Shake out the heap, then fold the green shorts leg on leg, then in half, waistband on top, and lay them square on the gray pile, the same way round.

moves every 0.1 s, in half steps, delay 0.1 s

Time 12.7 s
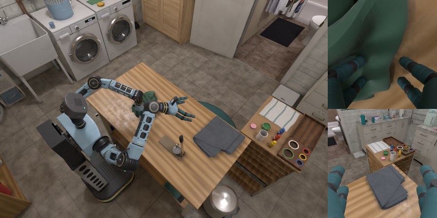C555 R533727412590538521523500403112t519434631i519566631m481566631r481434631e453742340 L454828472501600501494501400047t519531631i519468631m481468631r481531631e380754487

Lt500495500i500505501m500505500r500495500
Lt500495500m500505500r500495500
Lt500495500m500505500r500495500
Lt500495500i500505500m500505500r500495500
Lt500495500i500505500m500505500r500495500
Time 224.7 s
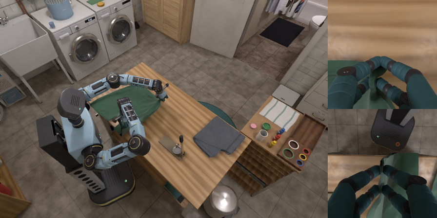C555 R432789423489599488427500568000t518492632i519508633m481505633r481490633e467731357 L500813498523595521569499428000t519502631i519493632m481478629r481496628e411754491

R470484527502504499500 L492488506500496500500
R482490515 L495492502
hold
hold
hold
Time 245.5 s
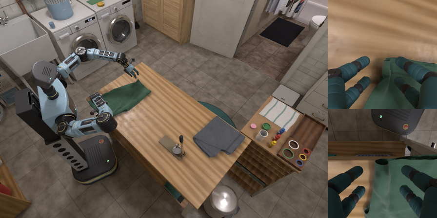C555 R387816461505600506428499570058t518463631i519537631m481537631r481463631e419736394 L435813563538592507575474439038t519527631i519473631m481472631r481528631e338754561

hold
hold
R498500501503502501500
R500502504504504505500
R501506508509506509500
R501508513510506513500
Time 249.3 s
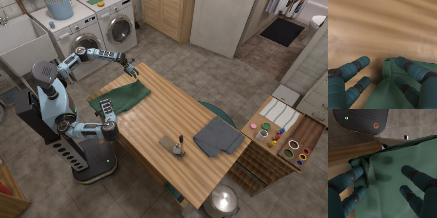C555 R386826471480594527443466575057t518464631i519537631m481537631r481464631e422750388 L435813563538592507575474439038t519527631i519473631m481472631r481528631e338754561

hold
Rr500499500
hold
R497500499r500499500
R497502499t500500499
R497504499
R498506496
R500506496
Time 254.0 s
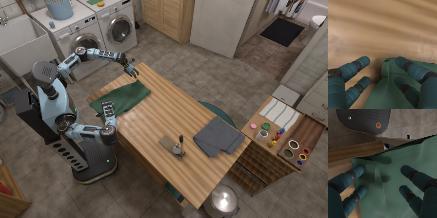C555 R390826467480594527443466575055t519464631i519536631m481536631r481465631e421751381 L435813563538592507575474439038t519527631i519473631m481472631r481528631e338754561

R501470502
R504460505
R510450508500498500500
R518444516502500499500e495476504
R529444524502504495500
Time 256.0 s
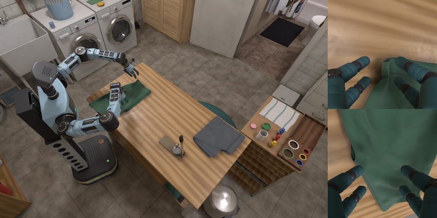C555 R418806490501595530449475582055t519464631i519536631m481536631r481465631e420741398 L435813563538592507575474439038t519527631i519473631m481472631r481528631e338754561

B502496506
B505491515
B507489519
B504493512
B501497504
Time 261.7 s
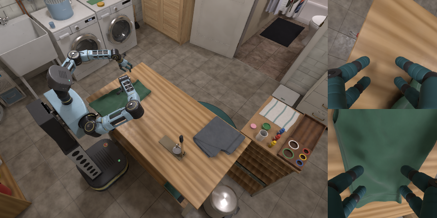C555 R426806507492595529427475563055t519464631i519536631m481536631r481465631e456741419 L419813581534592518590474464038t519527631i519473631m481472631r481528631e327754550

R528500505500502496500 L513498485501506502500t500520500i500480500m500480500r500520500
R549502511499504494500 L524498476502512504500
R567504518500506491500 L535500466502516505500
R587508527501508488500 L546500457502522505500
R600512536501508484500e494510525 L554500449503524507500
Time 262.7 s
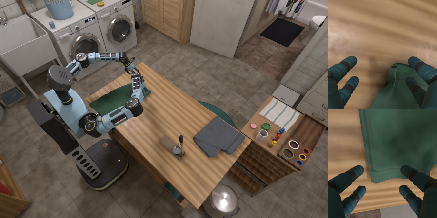C555 R456810519507596528429485569056t519464631i519536631m481536631r481465631e454744426 L436813567530595511579482442078t519547631i519453631m481453631r481547631e343755544

R572528553 L547500454502522505500
R553524544 L536500464502516504500
R537518534 L524498471502512504500
R521510521 L514498483
R509504509 L505498491502504499500
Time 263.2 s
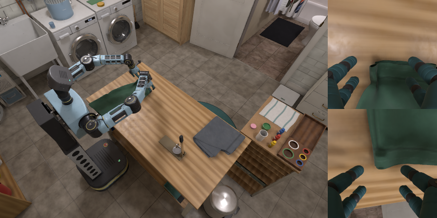C555 R469815529508596528429485569056t519464631i519536631m481536631r481465631e449753437 L445813559528596509571485431078t519547631i519453631m481453631r481547631e354756537

L500498496
hold
hold
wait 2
L496498500
hold
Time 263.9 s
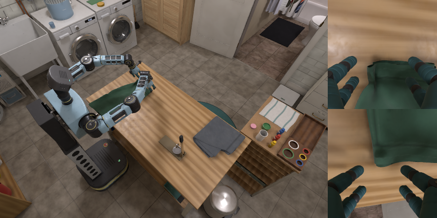C555 R470816529508595529429485569056t519464631i519536631m481536631r481465631e448754439 L445813558528595509570485430078t519547631i519453631m481453631r481547631e354756537

L496500500
hold
hold
R496504502497500499500t500503500i500496500m500496500r500504500 L497500499t500495500i500504500m500506500r500495500
R494512507497500497500t500506499i500491499m500491499r500509499 L497504499501500502500
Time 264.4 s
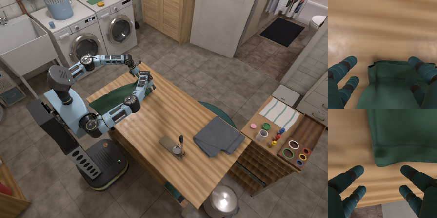C555 R470816530508595529429485569055t519464631i519536631m481536631r481465631e448754439 L445813559528595509570485431078t519547631i519453631m481453631r481547631e354756537

R491522513496500495500t500502500i500496500m500496500r500504500 L496508500502500504500t500495500i500504500r500495500
R490530516495500494500t500499500i500502500m500501500r500498500 L494512501t500496500i500504500m500504500r500496500
R489534514493500494500 L494512501503500503500t500498500i500502500m500503500
R491538509493500494500i500503500 L494514501503500503500t500492499i500511499m500512499r500488499
R492540506496500495500 L493514499504500505500t500497500i500503500m500504500r500496500
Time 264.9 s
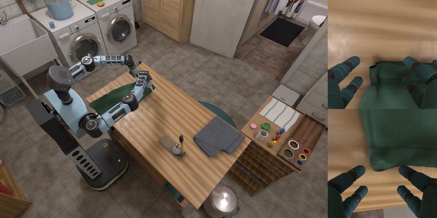C555 R468821532511596525429490570051t519466631i519533631m481533631r481467631e444757444 L445815559527596510571488430066t519540631i519458631m481460631r481541631e355757536

R494540501 L493514499504500505500t500501500i500501500m500498500r500501500
R496534500 L495512498i500497500
R497526497 L496508500503500503500
R497516497
hold
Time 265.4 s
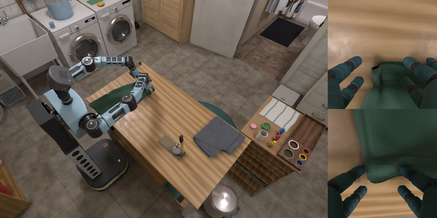C555 R468829533513596523429492570052t519466631i519534631m481534631r481466631e441761447 L444818560524596512571491430063t519539631i519461631m481461631r481539631e356758536

L497500497
hold
hold
Ri500501500
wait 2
R498500496t500505500i500495500m500495500r500505500
hold
Rt500505500m500495500r500505500
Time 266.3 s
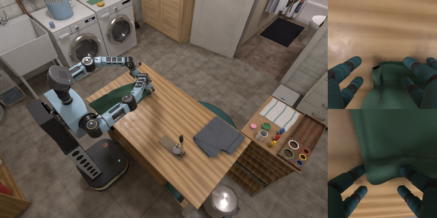C555 R468829533513596523429492570048t519468631i519532631m481532631r481468631e441762447 L444819560524596513571492430063t519540631i519460631m481460631r481540631e356758536

Rt500505500i500495500m500495500r500505500
Rt500505500i500495500m500495500r500505500
Rt500505500i500495500m500495500r500505500
Rt500505500i500495500m500495500r500505500
Rt500505500i500495500m500495500r500505500
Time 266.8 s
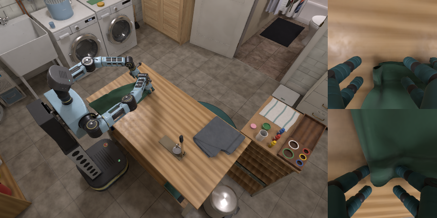C555 R468829533513596523429492570035t519476631i519527631m481524631r481476631e441762447 L444819560524596513571492430063t519540631i519460631m481460631r481540631e356758536

R498500496t500505500i500495500m500495500r500505500
Rt500505500i500495500m500495500r500505500
Rt500505500i500495500m500495500r500505500
Rt500505500i500494500m500495500r500505500
Rt500505500m500495500r500505500
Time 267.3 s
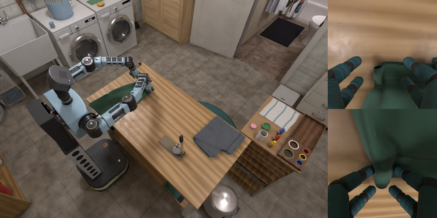C555 R467829533512596524429492570026t519482631i519524632m481518631r481482631e441762447 L444818560524596513571491430063t519540631i519460631m481460631r481540631e356758536

Rt500506500i500494499m500495500r500505500
Rt500506500i500493499m500495500r500505500
Rt500506499m500495500r500505500
Rt500506499m500495500r500505500
Rt500506499i500499499m500495500r500505500
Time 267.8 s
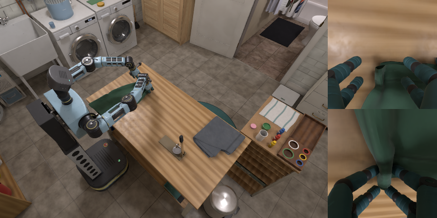C555 R467829533512596524429492570016t519489631i519521632m481510631r481489631e441762447 L444818560524596513571491430063t519540631i519460631m481460631r481540631e356758536

Rt500506500m500495500r500505500
Rt500506500m500495500r500505500
Rt500506500i500499500m500495500r500505500
Rt500507499i500499500m500494499r500506499
Rt500507497i500493498m500492496r500508496
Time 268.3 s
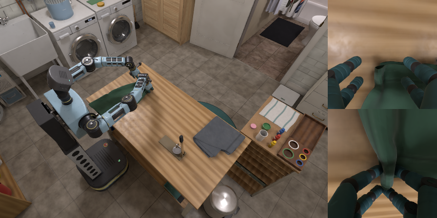C555 R468829533512596524429492570012t519495632i519523631m481506632r481493632e441762447 L444818560524596513571492430063t519540631i519460631m481460631r481540631e356758536

Rt500515491i500477492m500477487r500523487
Rt500522485i500465483m500466476r500534476
Rt499523484i500462480m500463472r500537472
hold
R499502498
Rt500522485
hold
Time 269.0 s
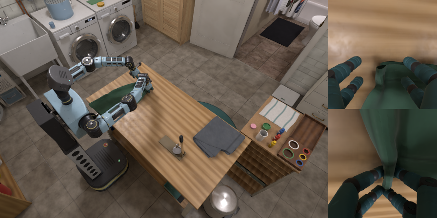C555 R468829533512596524429492570003t519500630i519519630m481505632r481495632e441762447 L444818560524596513571492430063t519540631i519460631m481460631r481540631e356758536

hold
hold
R498504496
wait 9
L501506497t500497500i500504500m500504500r500496500
R498504496503500501500 L504512494t500491499i500514499m500514499r500486499
R498504496506500504500 L508524490t500496500i500506500m500506500r500494500
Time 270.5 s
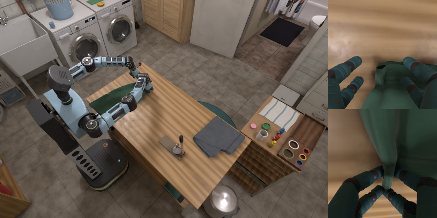C555 R467829533512596524429492570003t519500630i519519630m481505632r481495632e441762447 L444819560524596512571491430056t519536631i519464631m481464631r481535631e356758535

R500504496508500507500 L511532486499500498500t500500501i500499500m500499500r500501500
R500504496508500507500 L511540486
R500504496508500507500 L508542488t500502500
R499504498507500506500 L505536491
R499504498507500506500 L502528495
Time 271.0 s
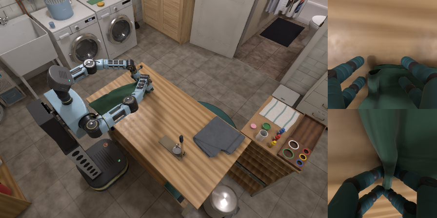C555 R468829533508596528430485569003t519500630i519519630m481505632r481495632e444762444 L446826557524596512571491430056t519536631i519464631m481464631r481536631e358761534

L500516496
hold
hold
L497500499
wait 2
L501502497t500495500i500505500m500505500r500495500
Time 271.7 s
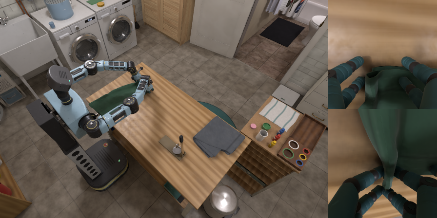C555 R468830533505595531430482569003t519500630i519519630m481505632r481495632e445763443 L447829557525596512571491430057t519537631i519464631m481464631r481536631e359763533

L502504495
L504504494t500495500i500505500m500505500r500495500
R499502498 L502504495t500495500i500505500m500505500r500495500
L502504495t500495500i500505500r500495500
L504504494t500495500i500505500m500505500r500495500
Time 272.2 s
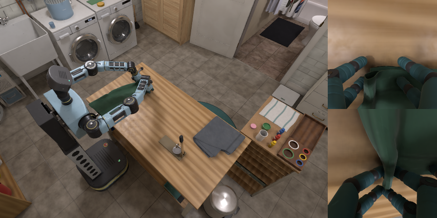C555 R468830533506595531430482569003t519500630i519519630m481505632r481495632e445763443 L447829556524596512571491430044t519530631i519470631m481467631r481532631e360764532

L505504491t500495500i500505500r500495500
L505504491499500498500t500495500i500505500m500505500r500495500
L503504492498500496500t500495500i500505500r500495500
L504504494496500495500t500495500i500505500m500499500r500495500
L504504494495500494500t500495500i500505500m500499500r500495500
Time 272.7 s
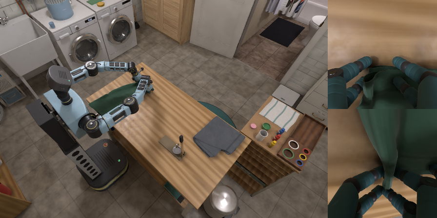C555 R468830533506595531430482569003t519500630i519519630m481505632r481495632e445763443 L448829555525596512571490430029t519522631i519477631m481469631r481526631e361764531

L504506494495500494500t500495500i500505500r500495500
L504506494495498494500t500495500i500505500m500500501r500495500
L506506493495500494500t500495500i500505500m500500501r500494500
L506508493495500494500t500495500i500505500r500494500
L507508490494500492500t500495500i500505500m500500501r500494500
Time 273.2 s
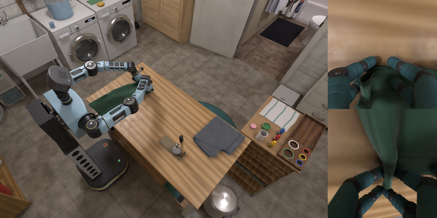C555 R468830533506595531430482569003t519500630i519519630m481505632r481495632e445763443 L449829555528596509571486430014t519514631i519484631m481465631r481520631e360764532

L507510490492500493500t500495500i500505500m500500501r500494500
L507510490492500493500t500495500i500505500r500494500
Lt500495500i500505500m500501500r500494499
L504512494t500495500i500505500m500501500r500494499
Lt500495500i500505500m500501501r500494500
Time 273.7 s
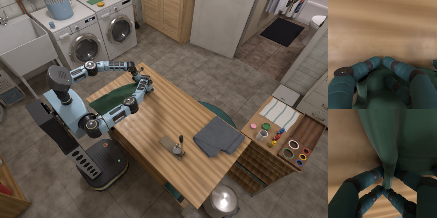C555 R468830533506595531430482569003t519500630i519519630m481505632r481495632e445763443 L450828554530595506570483431000t519506631i519491631m481459630r481511631e360765532

Lt500495500i500505500r500495500
Lt500495499i500506499r500495500
Lt500495499i500508499r500494500
Lm500502501r500494500
Lr500494500
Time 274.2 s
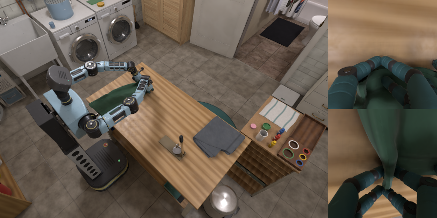C555 R468830533506595531430482569003t519500630i519519630m481505632r481495632e445763443 L450828553530595506570483431000t519504633i519492633m481458630r481505632e360765532

Lt500490495i500514493m500512500r500491495
Lt500482490i500527484m500527497r500480487
Lt500474483i500537473m500541490r500471477
L503508497t500473482i500540470m500541488r500474479
R499502498 L501500497t500473482i500540469m500530489r500481484
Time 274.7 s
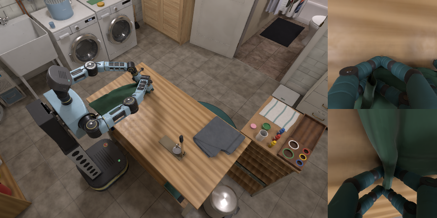C555 R468830533506595531430482569003t519500630i519519630m481505632r481495632e445763443 L450829553530595506570482431000t519503632i519493633m481473629r481490624e360765532

L501498497
hold
hold
hold
hold
hold
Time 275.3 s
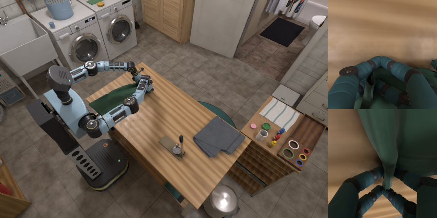C555 R468830533505595531430482569003t519500630i519519630m481505632r481495632e445763443 L450829553531595505570481431000t519503632i519493633m481474629r481490624e359765532

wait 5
R497496497503500497500e503488501 L497492497503500497500
R496486495505500496500e509482491 L496484495505500496500
R495474494507500492500 L493472494507500492500
R491464491509500491500 L491464491509500491500
R491456489510500489500 L489456490510500489500
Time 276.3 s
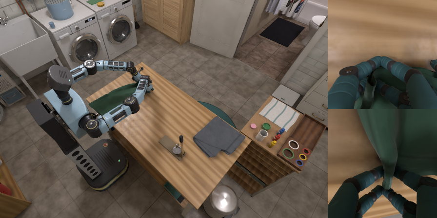C555 R467828533507594532430482569003t519500630i519519630m481505632r481495632e446760441 L450827553533594507570481431000t519503632i519493633m481474629r481490624e357763535

R489454490512500488500 L491454489510500489500
R491460491511500491500 L490460492508500490500
R492470493508500494500 L492470493507500492500
R496480495 L496482495
hold
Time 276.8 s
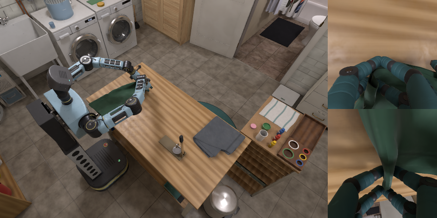C555 R466820531515591540428482567003t519500630i519519630m481505632r481495632e451753434 L449818552541590514568481429000t519503632i519493633m481474629r481490624e350757540

hold
hold
L497498497
R498490495503500497500 L496490495503500497500
R495478494506500493500 L493478494506500495500
R491462489510500489500 L489464490509500491500
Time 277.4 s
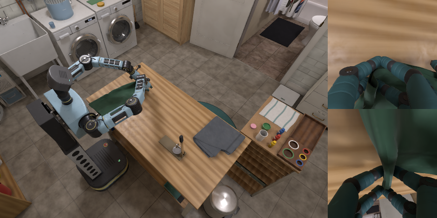C555 R466819531515590540428482567003t519500630i519519630m481505632r481495632e451753434 L449818551541590515568481429000t519503632i519493633m481474629r481490624e350757540

R487450486514500487500e509460472 L485450487514500487500
R480436480517500484500 L480438480517500484500
R478428475520500482500 L476428476521500479500e456452515
R471422469521500479500 L471424469523502478500
R468422468523498478500 L467424467523502478500
